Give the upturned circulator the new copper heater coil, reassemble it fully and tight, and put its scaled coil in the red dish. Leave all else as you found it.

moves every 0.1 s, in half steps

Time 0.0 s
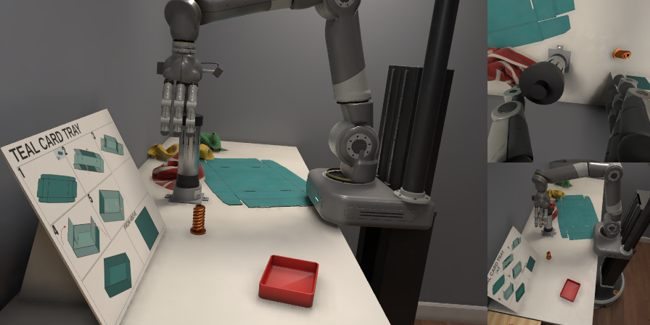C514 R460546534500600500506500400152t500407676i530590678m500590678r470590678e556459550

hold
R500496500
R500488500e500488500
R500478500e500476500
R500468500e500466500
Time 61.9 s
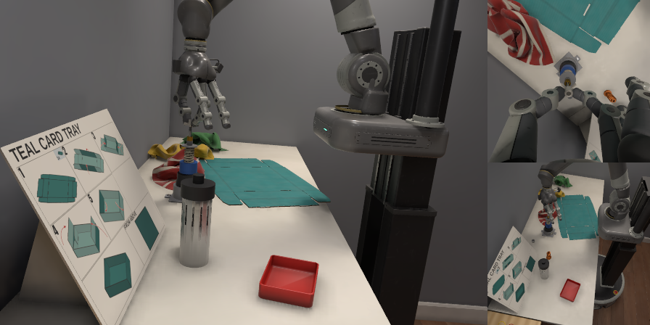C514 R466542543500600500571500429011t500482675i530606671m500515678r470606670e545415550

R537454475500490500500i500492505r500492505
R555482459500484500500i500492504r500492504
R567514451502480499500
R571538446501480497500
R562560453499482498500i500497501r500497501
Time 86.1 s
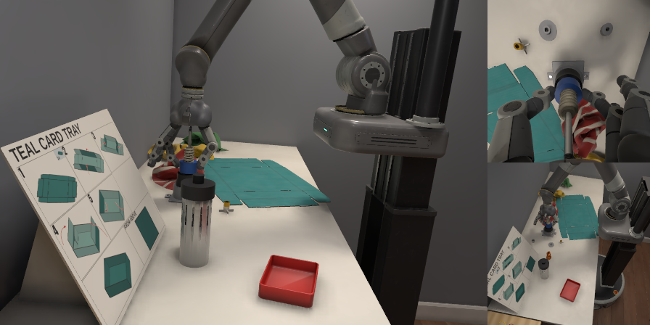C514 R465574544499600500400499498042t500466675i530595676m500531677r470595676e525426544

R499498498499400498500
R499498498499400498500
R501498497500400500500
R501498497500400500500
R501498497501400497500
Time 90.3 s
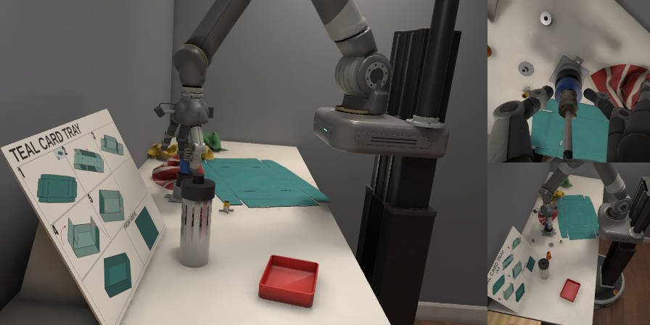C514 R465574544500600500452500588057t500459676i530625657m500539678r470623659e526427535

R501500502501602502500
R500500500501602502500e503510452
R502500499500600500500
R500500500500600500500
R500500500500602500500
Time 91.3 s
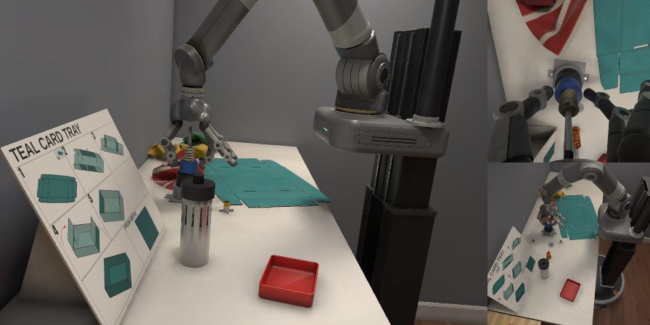C514 R466574544500600500600500506057t500459676i530625657m500539678r470622659e527436509

R500500500500594500500t500504500m500496500r500502498
R499500498501558502500
Rt500505500m500495500
Rt500505500m500495500
Rm500496500
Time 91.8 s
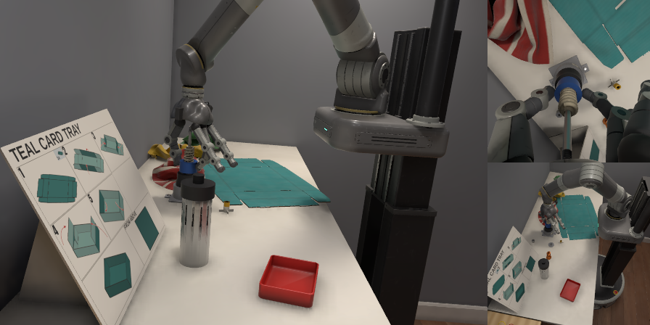C514 R465574544499600500588501452048t500463676i530625657m500534678r470621660e528441501

Rt500499500m500496500
R501500502499498498500t500503499i500499501m500495499
R501500502t500509498i500494505m500487497r500499500
R500500500500490500500t500515496i500493506m500480494r500496503
R500500500501454502500t500515496i500493506m500479493r500493506
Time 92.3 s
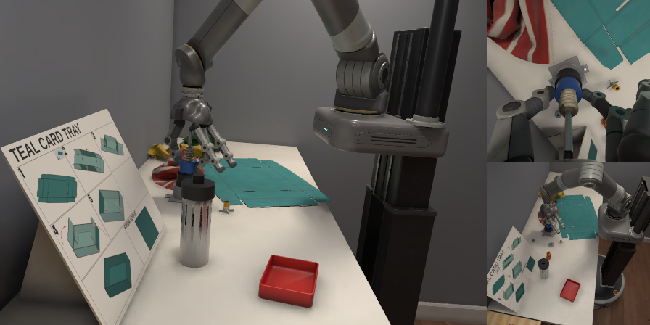C514 R466574544500600500590500456044t500464675i530620661m500531678r470617664e528440502

R501500502500416500500t500515496i500492506m500478493r500494504
R501498502500400500500i500492506r500496503
R499498503500398500500i500492506m500479494r500496503
R500498500500398500500i500492505r500494504
R498498501500398500500i500492505r500497502
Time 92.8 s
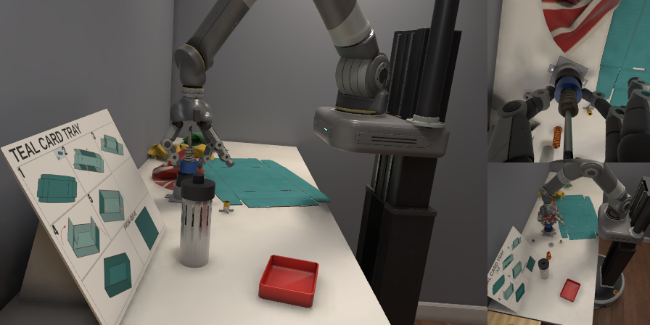C514 R466574544500600500589500545043t500465675i530609669m500531677r470609669e527433515

R498498501500398500500
R498498501500398500500i500494503r500499500
R500498500498398501500
R498498501498398501500i500495502r500498501
R498498501498398501500i500495502r500495503
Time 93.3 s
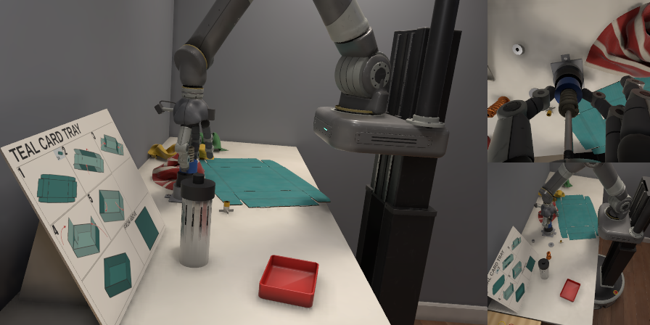C514 R466574544500600500510500599043t500465675i530600674m500531678r470606671e526428527

R497498499500398500500
R497498499500398500500i500496502
R499498498499398498500
R499498498499398498500
R499498498497398499500
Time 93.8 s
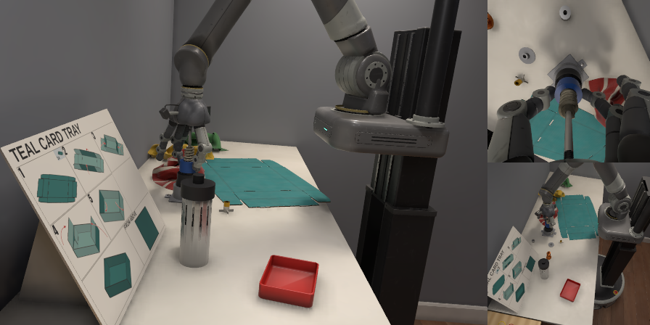C514 R465574545500600501422499562043t500465675i530595676m500531678r470601674e525426538

R499498498497398499500
R499498498500398500500
R499498498500398500500
R499498498499398498500
R499498498499398498500
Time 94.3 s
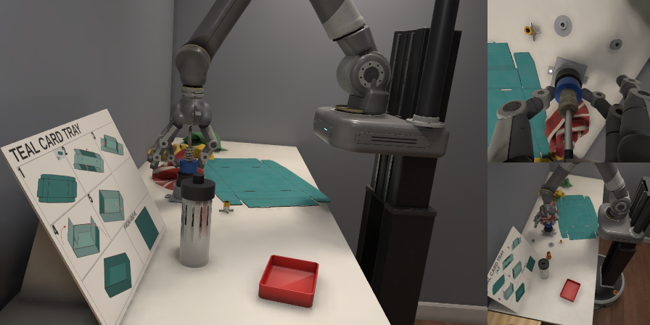C514 R465574544500600500405500467043t500465675i530595676m500531678r470601674e525425548

R501498497499398498500
R501498497500398500500
R501498497500400500500
R502498499502398499500
R502498499502398499500
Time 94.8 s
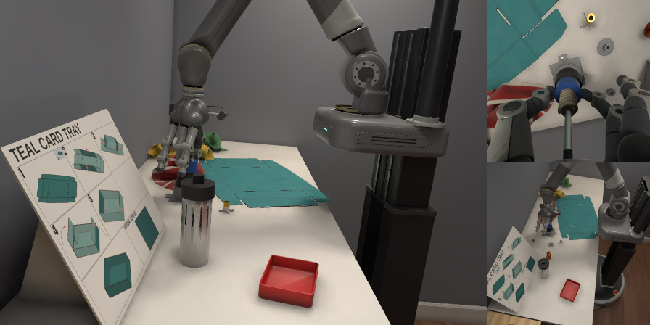C514 R465573544499600500476500403043t500465675i530595676m500531678r470601674e524426558

R502498499501398497500
R502498499499398498500
R502498499500398500500
R502498499501398502500
R500498500500398500500
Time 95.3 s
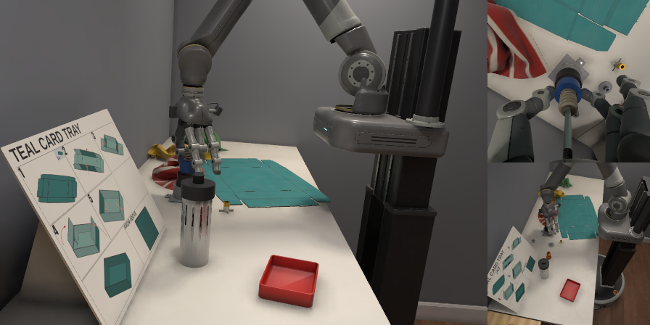C514 R466573544500600500569500428043t500465675i530595676m500531678r470601674e524428567

R500498500500406500500
R500498500500442500500
hold
hold
hold
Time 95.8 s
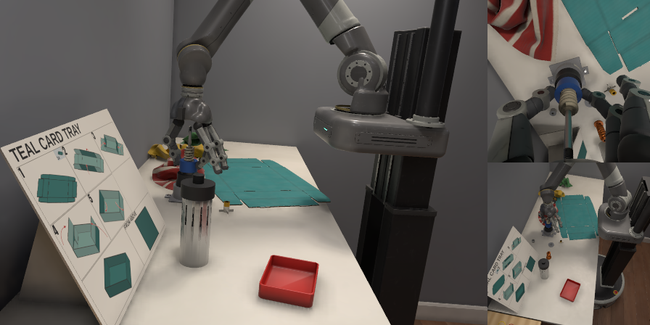C514 R466573544501600500594499466043t500465675i530595676m500531678r470601674e523429572

Rt500508498m500489497
Rt500499500m500499500
Rt500498500m500501500
R500498500501508502500t500497500m500502500
R500500500501546502500t500497500m500503500
R502500499500584500500t500495500i500509496m500505500r500507496
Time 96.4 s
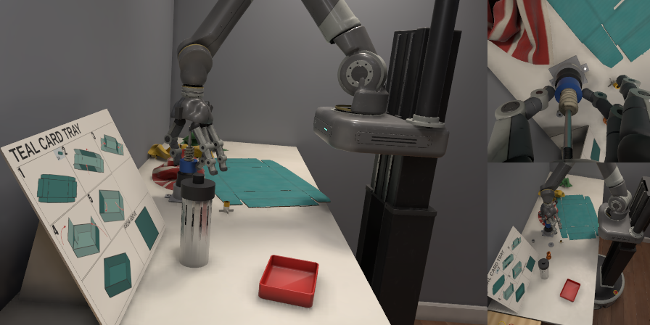C514 R466573544500600500587500451049t500462675i530595676m500534678r470601674e523428570

R499500498500600500500t500496500i500517491m500506500r500513491
R500500500500604500500t500498500i500519489m500504500r500517488
R500500500500604500500i500515490r500516488
R500500500500602500500i500512491r500511491
R500500500500602500500i500510491r500507494
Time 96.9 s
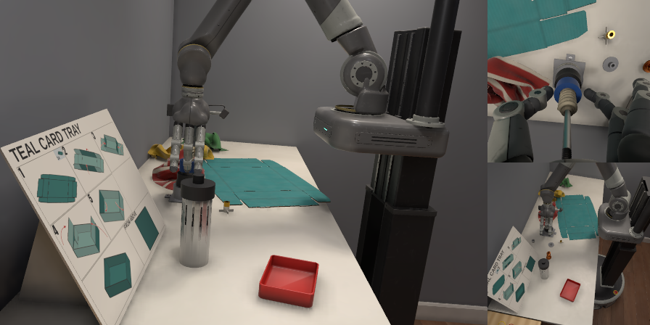C514 R465573544500600500496500400057t500459675i530618663m500539678r470621660e524426561

R500500500500602500500i500508493
R500498500500602500500
R498498501500602500500
R500500500500600500500
R501500502500602500500
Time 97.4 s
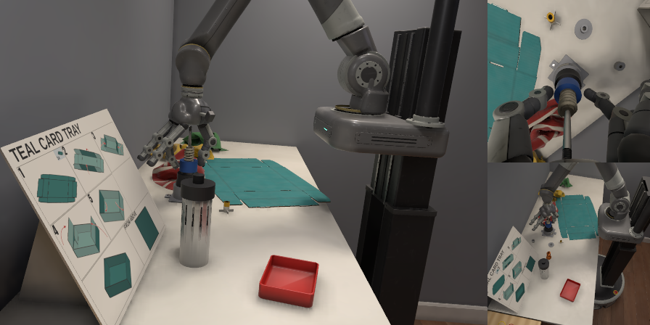C514 R465573544500600500414500449057t500459675i530624657m500539678r470624657e525425552

R501500502500602500500
R500500500500600500500
R500500500500602500500
R500500500500602500500
R500500500500602500500
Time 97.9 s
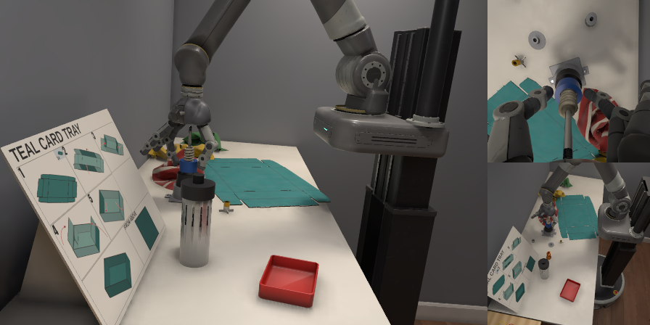C514 R465573544500600500411500546057t500459675i530624657m500539678r470624657e525426543

R500500500500602500500
R501500502500602500500
R503500501500600500500
R502500499500600500500
R500500500501602502500
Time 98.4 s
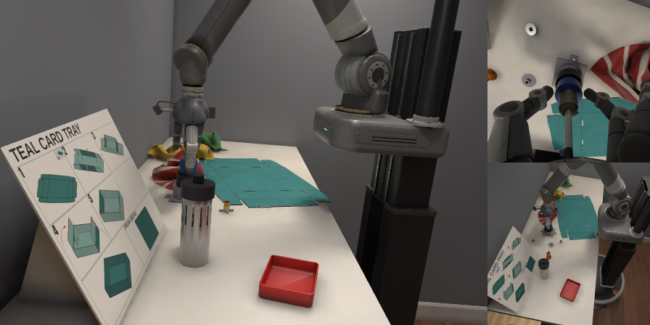C514 R465573544500600499490501600057t500459675i530624657m500539678r470624657e526427533

R500500500503602501500
R502500499502602499500
R500500500500602500500
R500500500500600500500
R500500500500600500500
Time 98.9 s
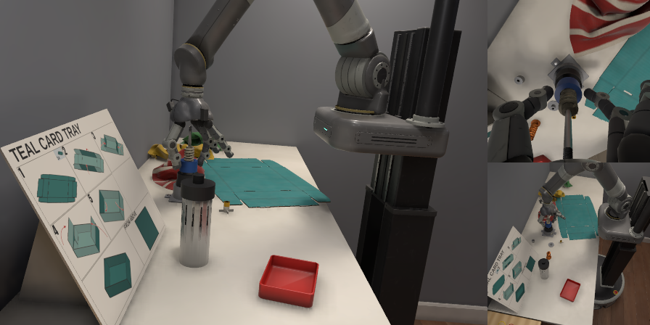C514 R466573544500600500579500562057t500459675i530624657m500539678r470624657e527430521

R500500500500602500500
R500502500500602500500
R500500500501600502500
R500500500502602499500
R502500499500594500500t500504500m500496500
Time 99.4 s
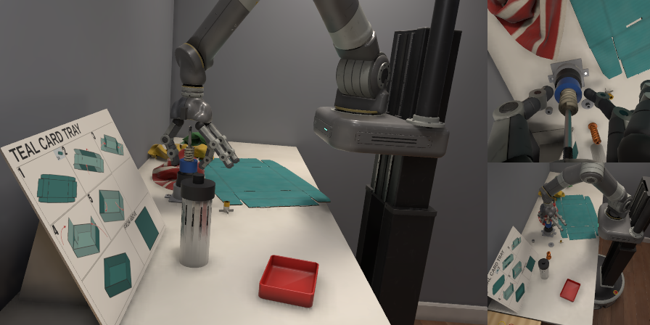C514 R466573544500600500594500467057t500459675i530624657m500539678r470624657e528437506

R499500498500556500500m500495500
R500500500t500504500m500495500
Rt500504500m500495500
Rt500504500m500495500
Rt500499500m500499500
Rt500504499i500498502m500492498r500499501
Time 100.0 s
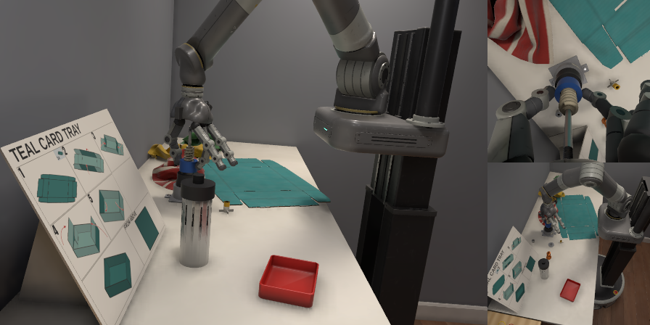C514 R465573544500600500588500453047t500463676i530624657m500534678r470624657e528440503

Rt500510498i500494505m500484496r500493506
R501500502500490500500t500515496i500493506m500478493
R501500502500454500500i500492506r500492506
R501500502500414500500t500515496i500492506m500478493r500492506
R501498502500398500500i500492506r500492506
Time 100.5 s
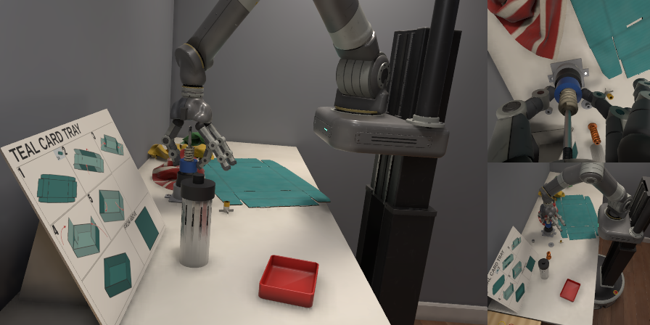C514 R466573544500600500599500487044t500465675i530615664m500531678r470615665e528437508

R500498500500396500500i500492505r500492505
R498500501500396500500i500492505r500492505
R498500501500396500500i500492505r500492505
R498498501500396500500i500492505r500492505
R498498501500396500500i500492505r500492504
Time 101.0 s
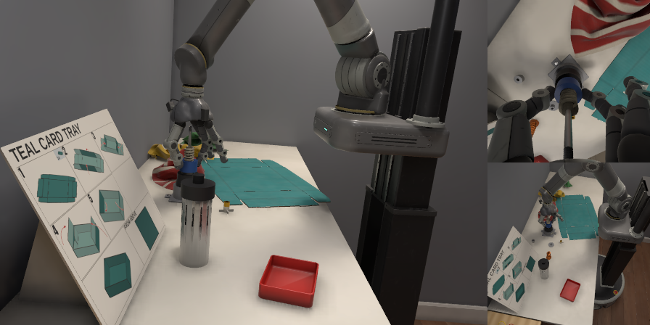C514 R466573544500600500563500578044t500465675i530604672m500532678r470603672e527430521

R498500501500396500500
R498500501500396500500
R497498499499396498500i500498501r500496502
R497498499499398498500
R499500498500398500500
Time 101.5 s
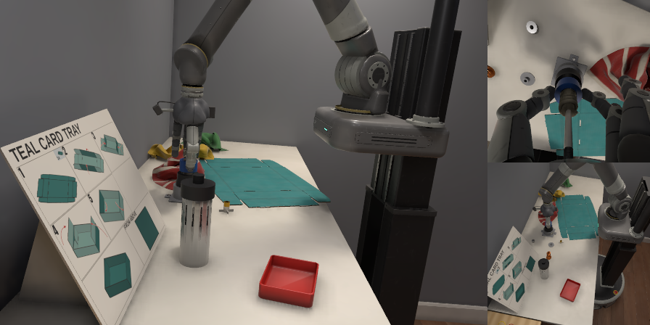C514 R465573545500600500467500594044t500465675i530598676m500532678r470596676e526427533

R499500498498396501500
R499498498499396498500
R499498498499396498500
R499500498500396500500
R499500498500396500500
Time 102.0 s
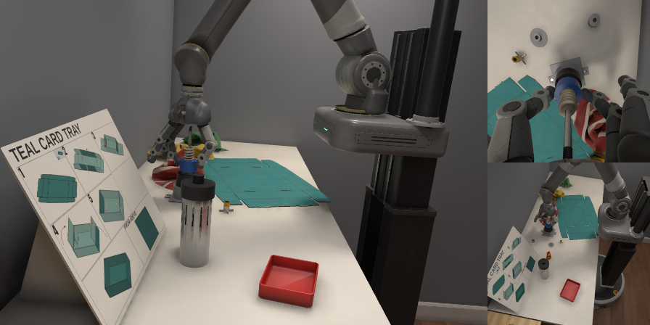C514 R465573545500600500402500521044t500465675i530597676m500532678r470594677e525425543

R499498498500396500500
R501498497499396498500
R501500497499398498500
R501500497500398500500
R501498497500396500500
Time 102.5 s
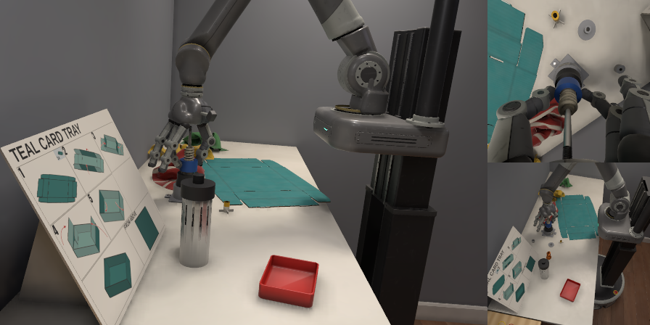C514 R465573544500600500430500428044t500465675i530597676m500531678r470594677e525425553

R502498499499396498500
R502500499499396498500
R502500499500396500500
R502498499500396500500
R502498499500396500500
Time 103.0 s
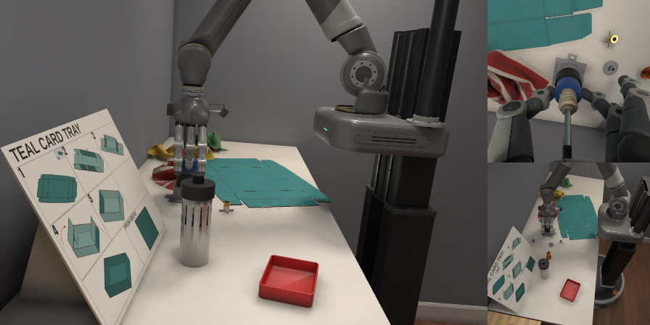C514 R465573544500600500515500401044t500465675i530597676m500531678r470594677e524426562

R502500499500398500500
R502498499500402500500
R500498500500424500500
R501498502500450500500
R500496500500462500500
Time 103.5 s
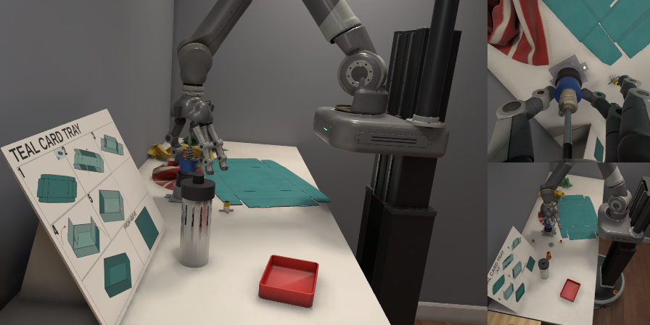C514 R466573544500600500585500447044t500465675i530597676m500532678r470594677e524428570

R500496500500466500500
R501498502500480500500
R500500500
R500500500500500500500
hold
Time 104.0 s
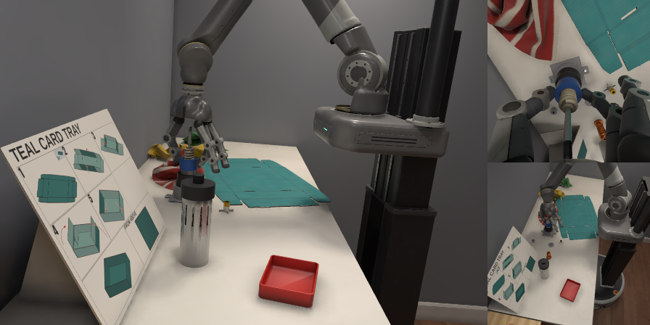C514 R466572544500600500594500466044t500465675i530597676m500532678r470594677e524428572

R500496500
R500484500
R500464500
R500436500
R500412500
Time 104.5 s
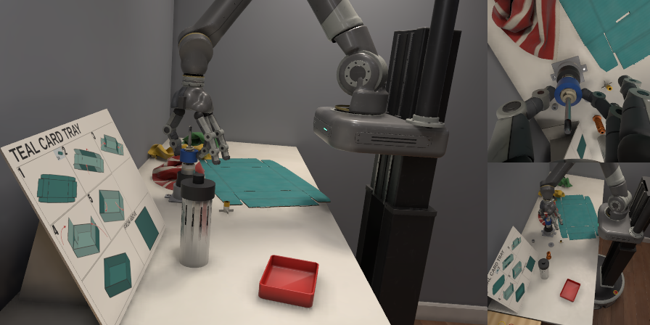C514 R465564544499600500594501466044t500465675i530597676m500532678r470594677e530424571

R501398502
R502394499
R504404491499498498500
R509422478499496498500
R520456454501490497500
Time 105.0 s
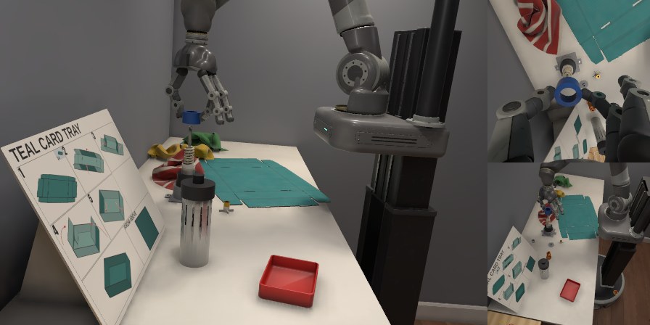C514 R467537542499600500594501467044t500465675i530597676m500532678r470594677e547415566

R529494434501484497500
R532530426499484498500
R532558430500484500500
R529576438500486500500
R526586444500488500500
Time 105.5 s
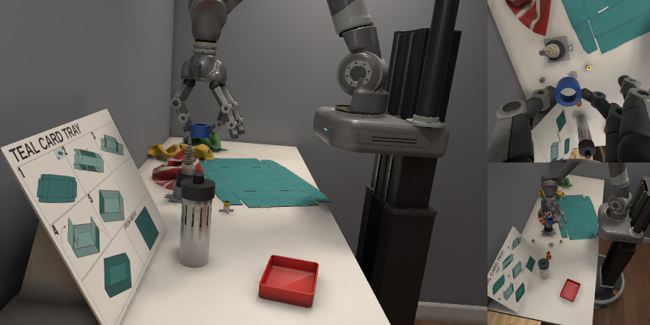C514 R475547524500600501598500481044t500465675i530597676m500532678r470594677e542417562

R525592447498488501500
R525592447498488501500
R525590447498488501500
R524592450498488501500
R524592450500488500500
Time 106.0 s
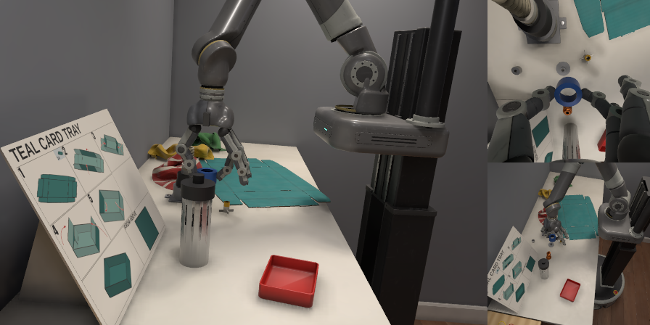C514 R482573509500600500600500493044t500465675i530597676m500532678r470594677e522427556

R521590453500488500500
R516580465499492503500
R512566479499494503500
R506542490
R501520497
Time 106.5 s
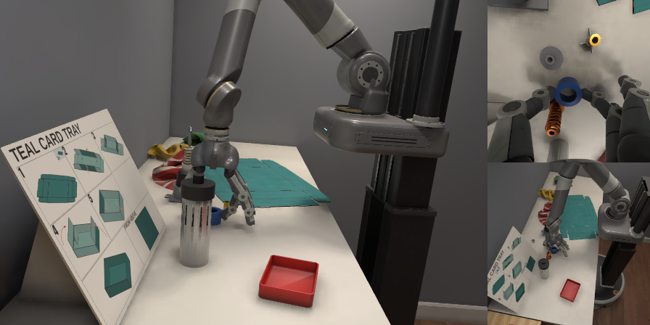C514 R486593500500600500600500500044t500465675i530597676m500532678r470594677e510439543

hold
hold
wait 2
Rt500507498m500489497
R500502500t500501500m500499500
R500502500500502500500t500498500m500501500
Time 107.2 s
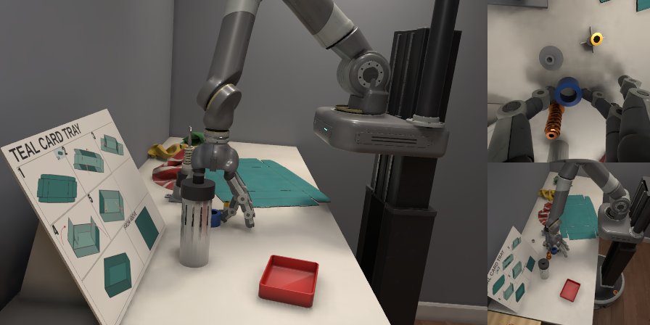C514 R486594500500600500600500500045t500464675i530597676m500532678r470594677e509439543

Rt500497500m500502500
Rt500496500m500503500
R500498500t500495500i500508496m500506500r500509496
R500484500t500495500i500516491m500506500r500517491
R499466503t500497500i500520487m500504500r500517490
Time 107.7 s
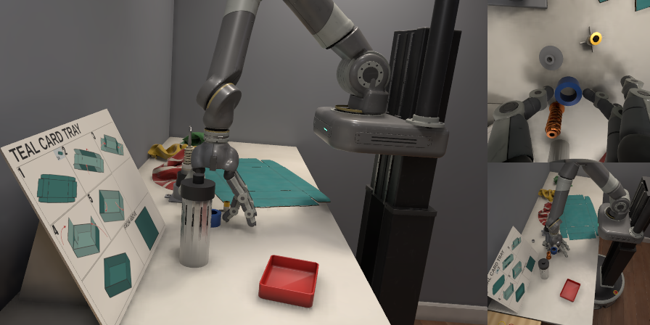C514 R486593500500600500600500499056t500459675i530605672m500538678r470602673e510438544

R498442505500502500500i500516488r500515490
R495424512500504500500i500510492r500513490
R488414526500510500500i500508493r500512491
R482412540499514498500t500503500i500509492m500496500r500509493
R477414552499516498500t500504500
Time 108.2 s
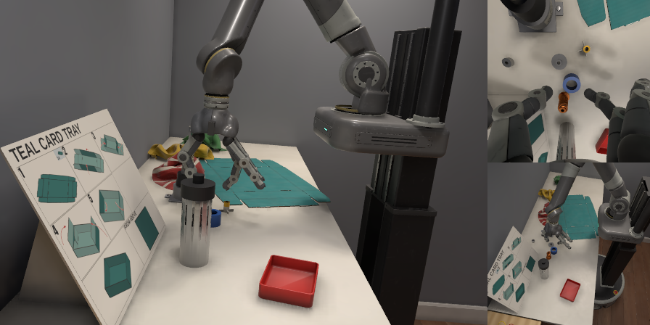C514 R483572506499600500600501492058t500458675i530619662m500539678r470623658e523426554

R472418556499518498500m500495500
R472418556501518497500t500504500
R472416556502518499500t500502500i500504496m500496499
R473418558500518500500t500502500i500505496m500499500
R472424561500520500500t500502500i500504496m500496500
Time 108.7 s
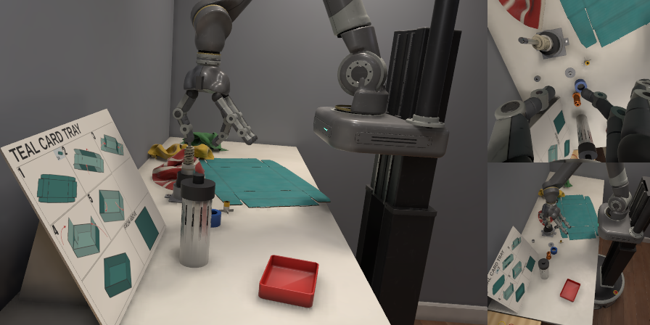C514 R476549522499600500597501475048t500462675i530620661m500533677r470624658e541417562

R469438567501522497500t500506499i500501499m500491498r500497502
R465458573501524497500t500501500i500503497m500498500r500500499
R464486574500524500500t500500501i500503497m500503501r500502498
R468512570500522500500i500503497r500503497
R477538547502514499500r500503497
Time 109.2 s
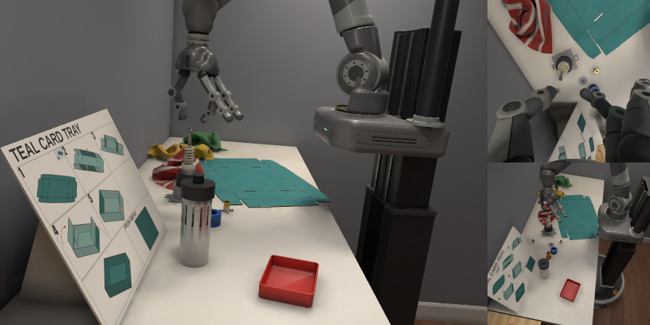C514 R467541541500600499589500455045t500464676i530619662m500532678r470620661e545416566

R486558525502508499500i500503497r500505496
R496572509i500507494m500501500r500503497
R501578502
R503580501r500505496
R500578500r500505496
